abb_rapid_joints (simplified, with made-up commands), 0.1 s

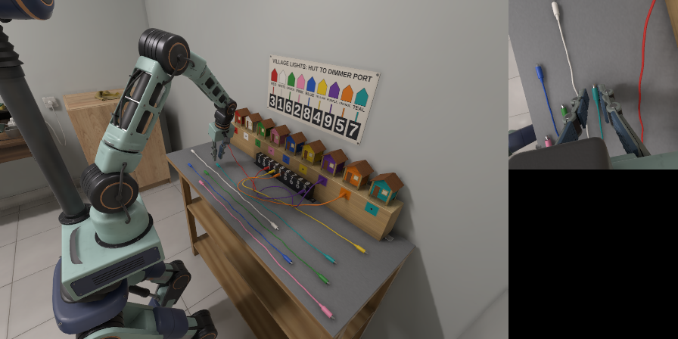R joints -10 30 18 103 13 42 -77, 471 294 60, -2 33 -94, 100 5 0, 21. Torso joints 281. Base. Camera 51 -600 598, 49 69 -53, 82 -57 2
MoveAbsJ [-10.3,30.5,18.0,102.6,13.4,41.5,-76.7], v10, fine, tool0;
g_MoveTo 20.9;
Set_torso [280.8];
Set_base [0.0,0.0,0.0];

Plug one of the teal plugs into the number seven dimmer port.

MoveAbsJ [-9.8,31.6,17.6,104.9,14.0,37.6,-76.3], v150, fine, tool0;
